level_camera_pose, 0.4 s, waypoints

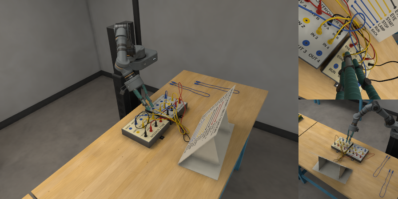R -40 716 978, 48 80 -35, 65 -59 -48, 24. Base. Camera 832, -3 56 83, 100 5 0
R490679494548580465565441452024 B500500500

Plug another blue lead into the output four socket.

R490661505543588479568453444024
